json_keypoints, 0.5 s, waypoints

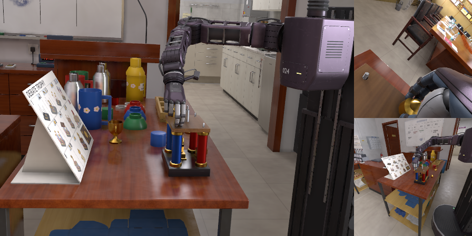R 490 -63 929, 0 -1 -100, 32 95 -1, 18, tips 13 24 104, 20 54 105, 5 55 105, -8 34 51, -18 33 47. Base. Camera 1051 1065 1245, -43 -87 -23, -90 43 5
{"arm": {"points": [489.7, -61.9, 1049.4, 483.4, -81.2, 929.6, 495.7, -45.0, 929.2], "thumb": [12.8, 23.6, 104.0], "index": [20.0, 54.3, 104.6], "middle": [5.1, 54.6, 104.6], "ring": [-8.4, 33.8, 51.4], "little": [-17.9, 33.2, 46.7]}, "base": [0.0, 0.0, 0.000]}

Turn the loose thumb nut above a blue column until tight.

{"arm": {"points": [490.3, -62.7, 1049.7, 479.6, -67.3, 929.7, 500.8, -57.9, 929.7], "thumb": [15.1, 41.1, 98.0], "index": [19.0, 47.7, 102.3], "middle": [4.6, 46.5, 101.2], "ring": [-8.3, 34.2, 47.9], "little": [-17.8, 33.3, 44.4]}, "base": [0.0, -0.1, 0.000]}
